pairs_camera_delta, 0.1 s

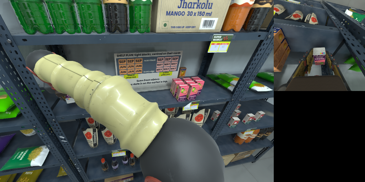R -343 33 576, -25 41 88, -93 17 -34, 45. Base. Head -10 32. Camera 397, 0 -85 -53

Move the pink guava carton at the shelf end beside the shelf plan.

position x=+2 y=-2 z=-3 rotation rx=+0.0 ry=+0.4 rz=+1.2 grip=-9 | base forward=+0 left=+0 turn_left=+0.0 | head pan=-0.1 tilt=+0.1
